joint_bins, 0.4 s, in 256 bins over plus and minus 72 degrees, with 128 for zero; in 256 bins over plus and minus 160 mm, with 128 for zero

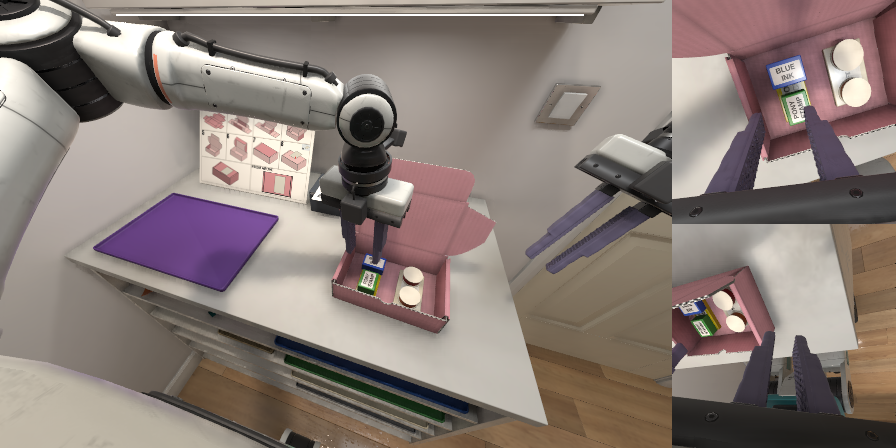R joints 103 50 -89 85 123 -99 69, 452 -218 179, -22 35 -91, -50 -84 -20, 21. L joints 115 25 -107 104 107 -75 63, 436 57 116, 9 -6 -99, -22 -98 4, 44. Torso joints 327. Base. Head 17 43. Camera 149 25 451, 70 22 -68, 30 -95 0

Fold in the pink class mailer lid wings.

124 127 128 112 150 134 145 68 122 142 139 109 144 110 63 88 128 128 128 128 128 128
